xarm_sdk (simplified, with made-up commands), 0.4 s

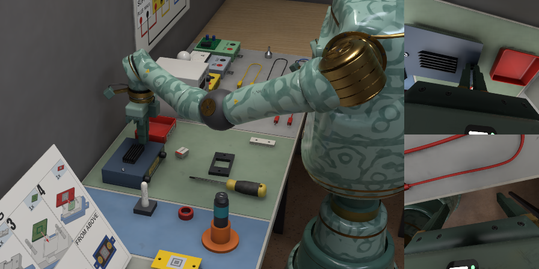R 148 -368 -8, 0 0 -100, 0 -100 0, 110. L 570 28 57, 0 1 -100, -2 -100 -1, 8. Base. Camera 56 1288 900, 23 -82 -52, -96 -27 1
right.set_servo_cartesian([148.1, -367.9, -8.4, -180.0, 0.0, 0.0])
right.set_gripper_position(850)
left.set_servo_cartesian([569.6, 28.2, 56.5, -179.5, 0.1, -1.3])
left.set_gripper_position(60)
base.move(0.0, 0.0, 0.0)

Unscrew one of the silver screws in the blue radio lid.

right.set_servo_cartesian([147.9, -367.9, -8.3, -180.0, 0.0, 0.0])
left.set_servo_cartesian([569.4, 27.9, 56.1, -179.7, -0.2, 53.8])
left.set_gripper_position(3)
